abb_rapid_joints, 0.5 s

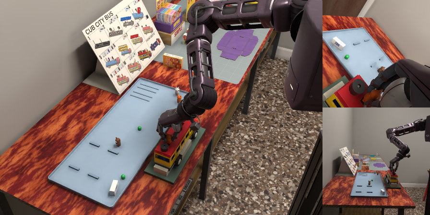R joints 74 28 -120 115 22 -79 118, 426 -59 135, -1 0 -100, 99 -13 -1, 11, tips 13 25 105, 21 48 106, 6 49 105, -9 35 48, -18 34 44. Torso joints 806. Base. Camera 370 767 987, 7 -75 -66, -100 -10 0
MoveAbsJ [73.6,28.1,-120.5,114.9,22.0,-78.6,118.0], vmax, fine, tool0;
g_MoveTo 11.0;
Set_thumb [12.7,24.9,104.9];
Set_index [20.5,48.2,105.9];
Set_middle [5.6,48.8,105.4];
Set_ring [-8.8,35.2,48.1];
Set_little [-18.1,34.4,44.1];
Set_torso [805.5];
Set_base [0.0,0.0,0.0];

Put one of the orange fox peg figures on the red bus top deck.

MoveAbsJ [73.1,28.5,-120.8,114.3,20.4,-76.9,117.9], vmax, fine, tool0;
g_MoveTo 0.0;
Set_thumb [13.6,35.0,102.3];
Set_index [19.2,43.6,103.6];
Set_middle [5.3,44.1,103.4];
Set_ring [-9.0,35.4,47.7];
Set_little [-17.6,34.0,44.3];
Set_base [0.1,0.1,0.0];
